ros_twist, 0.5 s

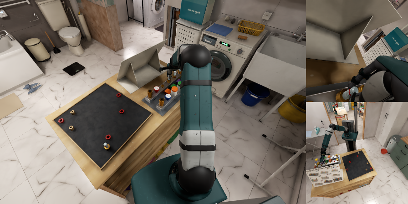R 708 -204 105, 0 0 -100, 95 -32 0, 0, tips 8 35 125, 24 54 126, 7 44 69. Base. Head -18 52. Camera 12 149 778, 59 -19 -79, -31 -95 0

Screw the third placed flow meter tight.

twist: {linear: {x: 0.000, y: 0.000, z: 0.000}, angular: {x: 0.00, y: 0.00, z: 0.00}}
gripper: {position: 0.000}
thumb: {thumb_x: 0.001, thumb_y: 0.005, thumb_z: -0.006}
index: {index_x: -0.003, index_y: -0.004, index_z: -0.004}
middle: {middle_x: 0.000, middle_y: 0.000, middle_z: 0.000}
cmd_vel: {linear: {x: 0.000, y: 0.000}, angular: {z: 0.000}}
head: {pan: 0.00, tilt: 0.00}
